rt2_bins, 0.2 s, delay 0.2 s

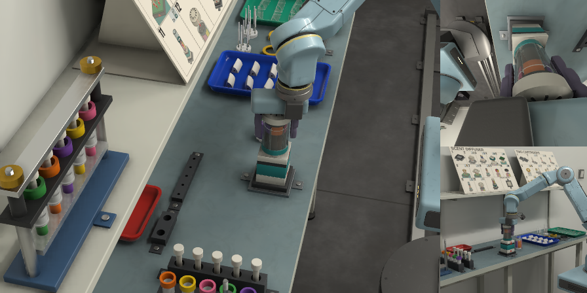R 458 286 132, 1 0 -100, 98 22 1, 56. Camera 310 1399 1001, 19 -75 -63, -97 -25 0

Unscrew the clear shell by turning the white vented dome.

0 134 122 128 128 128 204 93
